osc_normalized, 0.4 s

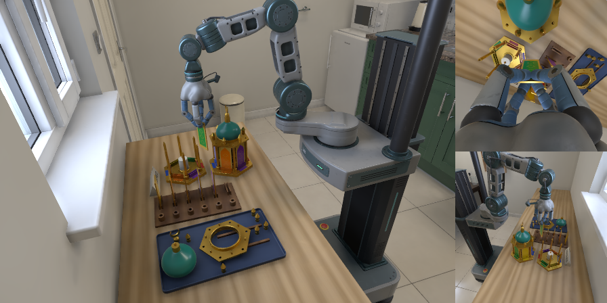R 525 -147 259, 0 0 -100, 32 95 0, 6, tips 0 -12 156, 12 0 156, 0 12 156, -12 0 156. Base. Camera 664 800 730, -20 -82 -54, -96 28 -7

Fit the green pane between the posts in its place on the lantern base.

[0.174, -0.347, 0.149, 0.006, -0.010, 0.432, 1.00, 0.000, 0.000, 0.000, 0.000, 0.000, 0.000, 0.000, 0.000, 0.000, 0.000, 0.000, 0.000, 0.000, 0.000, 0.000]
